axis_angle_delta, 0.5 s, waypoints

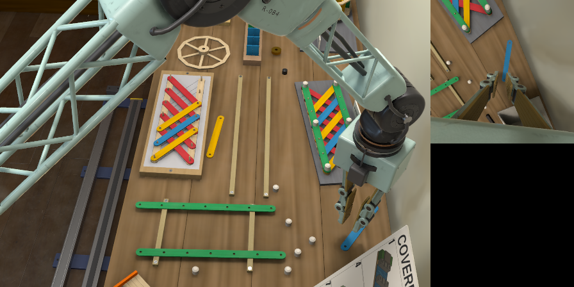R 780 373 77, -2 1 -100, 83 -56 -2, 22. Camera 555 -377 1079, -6 68 -73, 100 8 0

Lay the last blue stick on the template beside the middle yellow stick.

position: 0.8 -0.4 -5.6; rotation: -0.41 -0.87 0.26 1.3
